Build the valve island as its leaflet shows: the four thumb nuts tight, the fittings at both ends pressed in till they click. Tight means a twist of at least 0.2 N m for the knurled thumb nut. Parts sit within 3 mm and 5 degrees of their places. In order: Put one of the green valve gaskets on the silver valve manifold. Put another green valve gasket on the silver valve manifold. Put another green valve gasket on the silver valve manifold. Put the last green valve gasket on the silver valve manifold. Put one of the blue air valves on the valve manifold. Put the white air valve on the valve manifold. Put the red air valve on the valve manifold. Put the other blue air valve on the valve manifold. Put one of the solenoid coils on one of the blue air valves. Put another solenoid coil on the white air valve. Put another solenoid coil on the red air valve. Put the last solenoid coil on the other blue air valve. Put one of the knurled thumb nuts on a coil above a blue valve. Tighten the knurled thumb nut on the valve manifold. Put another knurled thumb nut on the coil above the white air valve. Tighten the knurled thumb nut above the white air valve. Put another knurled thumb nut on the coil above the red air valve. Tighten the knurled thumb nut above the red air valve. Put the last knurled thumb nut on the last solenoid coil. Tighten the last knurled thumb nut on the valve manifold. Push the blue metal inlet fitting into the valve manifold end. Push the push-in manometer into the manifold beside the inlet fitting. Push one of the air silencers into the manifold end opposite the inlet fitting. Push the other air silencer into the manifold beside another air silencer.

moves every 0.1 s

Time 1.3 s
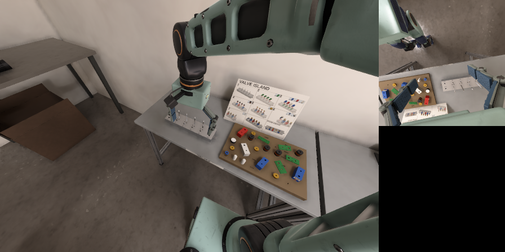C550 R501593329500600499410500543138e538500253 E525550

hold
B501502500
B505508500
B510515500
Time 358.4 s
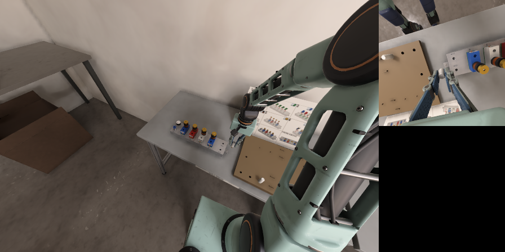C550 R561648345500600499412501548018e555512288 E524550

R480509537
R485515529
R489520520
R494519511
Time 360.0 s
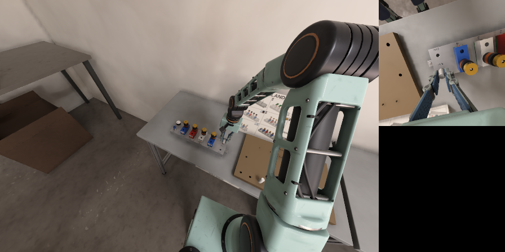C550 R553660358500600499412500548018e553522303 E524550

R500503500
hold
hold
R500503500
R500507500
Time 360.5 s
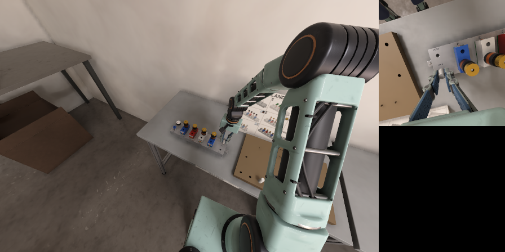C550 R553662358500600499412500548018e553523304 E524550

R500507500
R500505500
R500504500
R500505500
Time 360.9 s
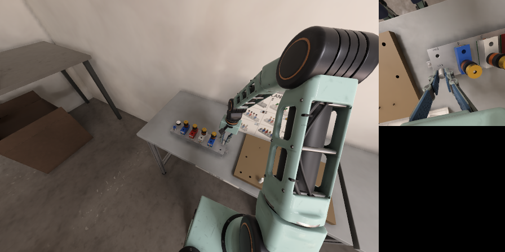C550 R553664359500600499412501548018e553524306 E524550

hold
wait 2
R500502500
R500499500
hold
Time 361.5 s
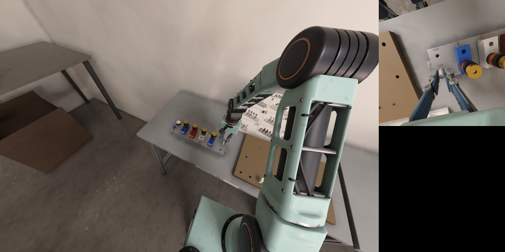C550 R553664358500600499412501548018e553524305 E524550

hold
hold
R500500500500500500515
R500501500500500500510
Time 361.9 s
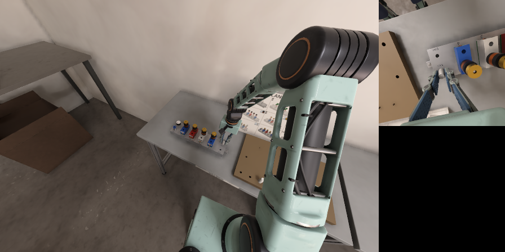C550 R553664359500600499412501548024e553524305 E524550

hold
hold
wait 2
R500491500
R500480500
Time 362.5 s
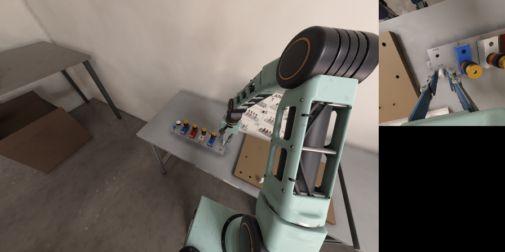C550 R553663358500600499412501548028e553523304 E524550

R500466500
R501459498
R507463490
R514472479
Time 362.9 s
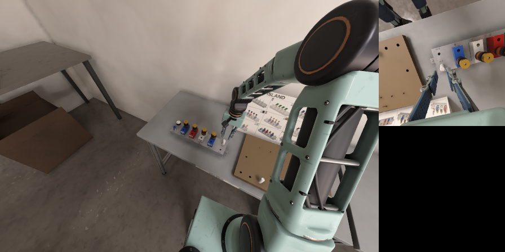C550 R554647357500600500412500548028e552515294 E524550

R522485468
R527495461
R529500458
R529501457
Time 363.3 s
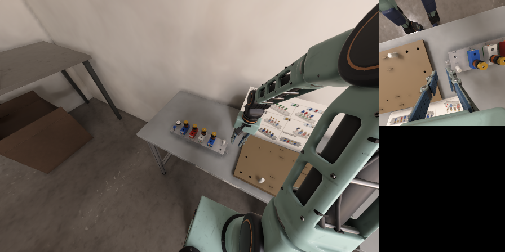C550 R565643341500600500412500548028e555509282 E524550

R530501456
R529501458
R529502458
R529505457
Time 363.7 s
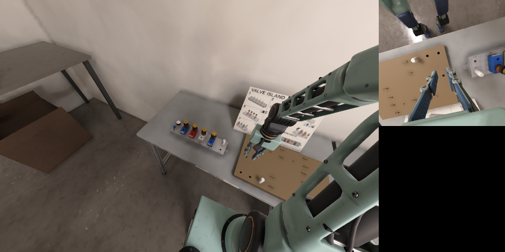C550 R577644323500600500412500548028e557505272 E524550

R528511459
R526516461
R521520468
R516521476
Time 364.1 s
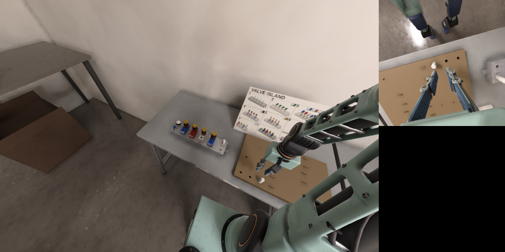C550 R588650306499600500412499548028e562505269 E524550

R511517485
R507512491
R503506495
hold
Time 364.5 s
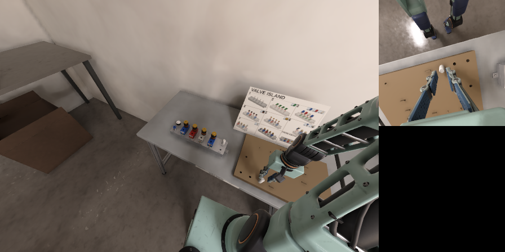C550 R592656302500600500412500548028e567507271 E524550

hold
hold
hold
hold
hold
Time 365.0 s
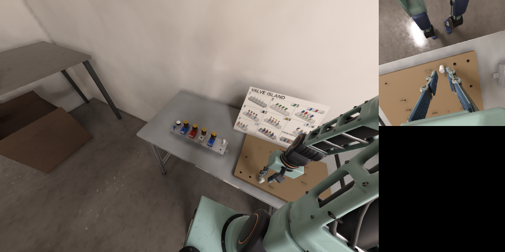C550 R592656302500600499412500548028e567507271 E524550

R500507501
R500513501
R500518500
R500518500
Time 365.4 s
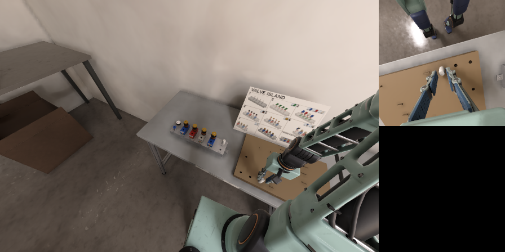C550 R592662302500600499412500548028e570510275 E524550

R500515500
R500511500
R500506500
hold
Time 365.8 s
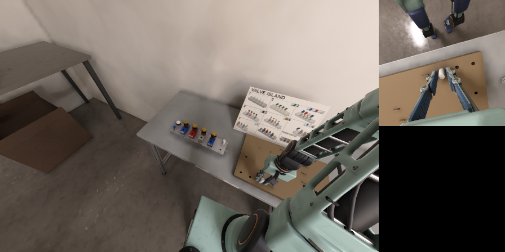C550 R592666302500600499412500548028e573513279 E524550

hold
hold
R500500500500500500481
hold
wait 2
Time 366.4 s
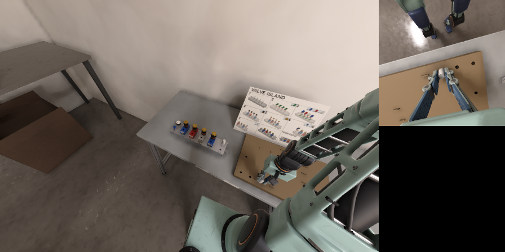C550 R592666302500600499412500548019e573513279 E524550

hold
hold
hold
hold
R500490500
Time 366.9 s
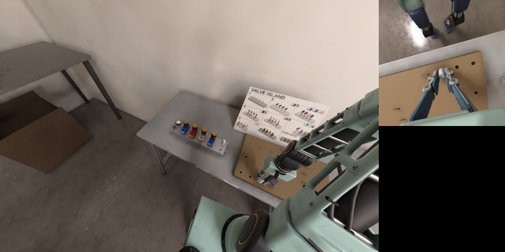C550 R592666302500600499412500548018e573513279 E524550

R500479500
R497466502
R493461506
R482470518
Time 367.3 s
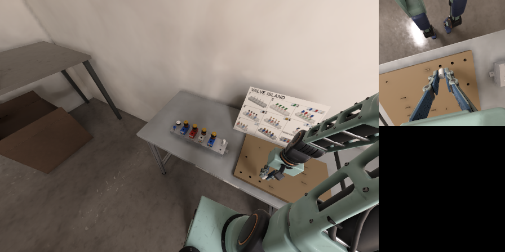C550 R590651304500600500412500548018e564506270 E524550

R471483531
R464493539
R461498540
R462500539e495505518
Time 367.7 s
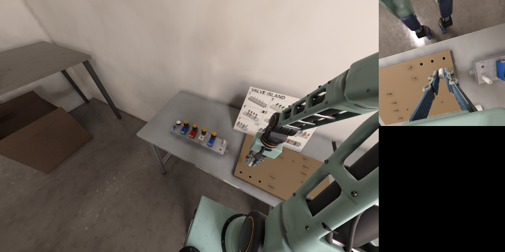C550 R574648320501600499412501548018e557505273 E524550

R462500540
R462500540
R461501539501500501500
R464503537
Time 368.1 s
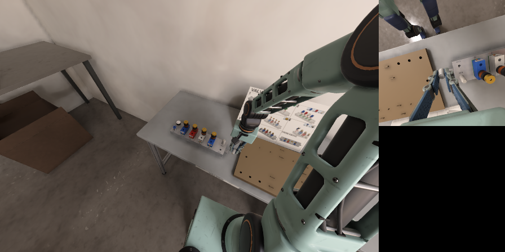C550 R560648335500600499412501548018e554508282 E524550

R468507533
R474514527
R481520519
R490520511
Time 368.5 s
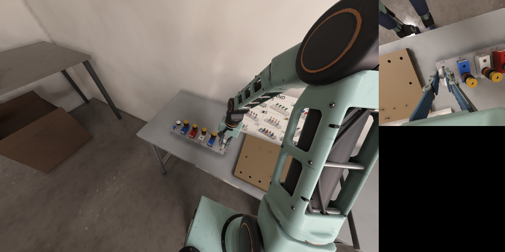C550 R547655347500600499412501548018e550514293 E524550

R497516504
R500508500
hold
hold
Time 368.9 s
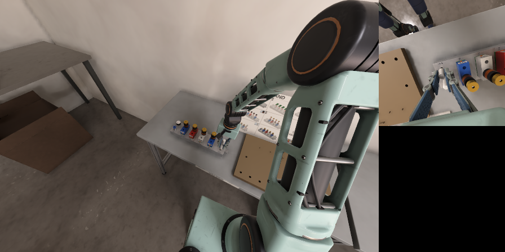C550 R547658347500600500412500548018e550516297 E524550

hold
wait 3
R500503500
R500506500
R500508500
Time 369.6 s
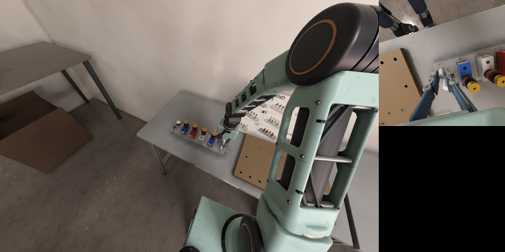C550 R547660347500600499412500548018e550517298 E524550

R500507500
hold
R500501500
hold
hold
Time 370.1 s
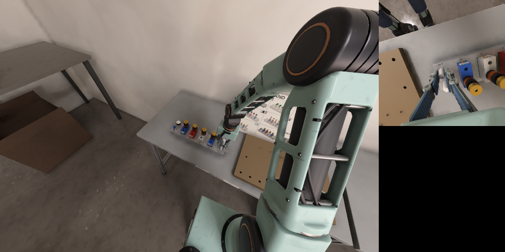C550 R547661347500600500412500548018e550518299 E524550

R500503500
R500506500
R500507500
R500506500
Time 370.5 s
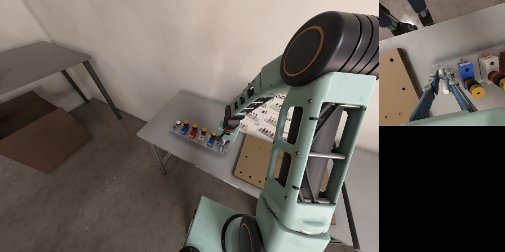C550 R547664347500600500412500548018e550519300 E524550

R500505500
R500504500
R500504500
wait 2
R500502500
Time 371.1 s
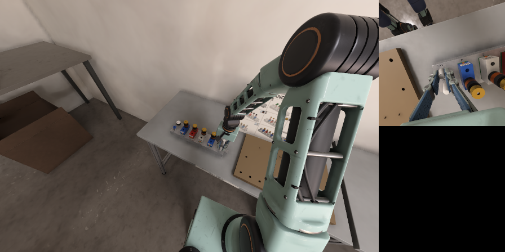C550 R547664348500600500412500548018e550520301 E524550

R500499500
hold
hold
hold
R500500500500500500515
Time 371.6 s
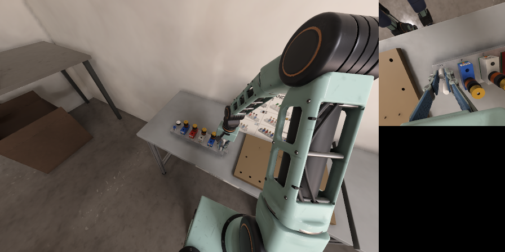C550 R547664347500600500412500548018e550519301 E524550

R500500500500500500510
hold
hold
hold
hold
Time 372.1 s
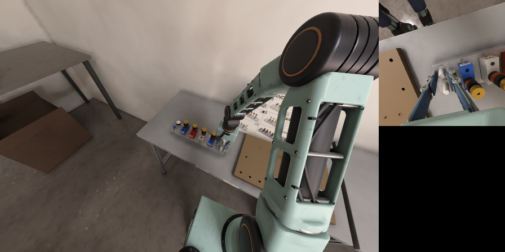C550 R547664348500600500412500548028e550519301 E524550

R500490500
R500477500
R500461500
R500450499500500500504
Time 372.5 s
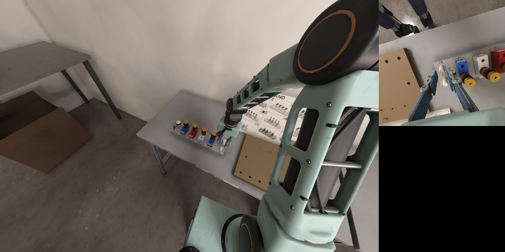C550 R547651347500600500412500548028e550515294 E524550

R499445499
R495446499499500500527
R485449499499500500500
R474455498500500500540
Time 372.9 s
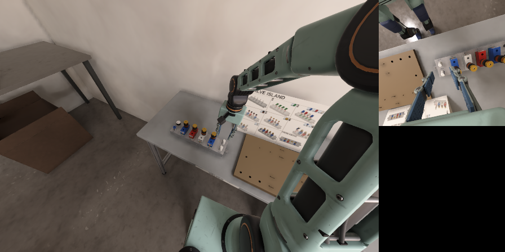C550 R543628347500600500412500548056e547506278 E524550

R465474497500500500539
R462491497499500500537
R469499499
R480501499500499500500
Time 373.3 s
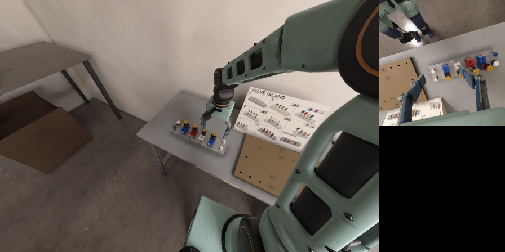C550 R529624346501600500412501548100e543504274 E524550

R491501499
R497500499500500501500
hold
hold
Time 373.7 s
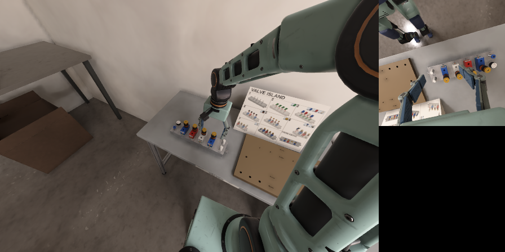C550 R527624346500600500412500548100e542504274 E524550

hold
hold
hold
hold
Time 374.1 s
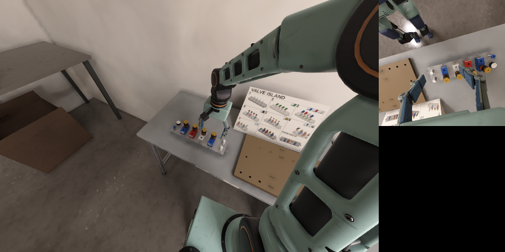C550 R527624346500600500412500548100e542504274 E524550

hold
hold
hold
hold
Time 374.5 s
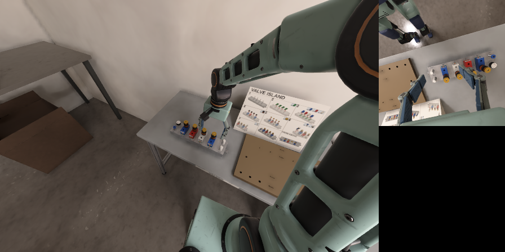C550 R527624346500600500412500548100e542504274 E524550

done
